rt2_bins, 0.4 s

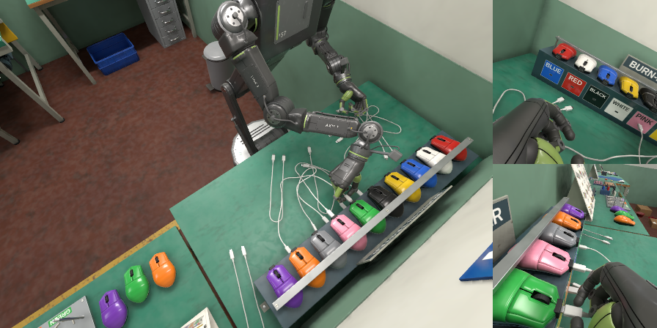R 633 -198 100, 48 -12 -87, -14 -99 6, 4, tips 13 34 105, 18 62 110, 6 45 62, -10 43 56, -22 42 51. L 402 73 95, 50 -72 -47, -82 -57 0, 10, tips 17 -29 106, 17 -65 108, 6 -43 74, -10 -40 66, -21 -39 59. Base. Camera 687 -594 855, -42 25 -87, 59 81 -5

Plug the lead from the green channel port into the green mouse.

0 127 128 127 128 128 128 222 132 125 128 128 129 127 128 127 136 128 126 134 128 126 133 128 128 128 128 128 128 229 128 128 128 128 128 128 128 128 128 128 128 128 128 128 128 128 128 128
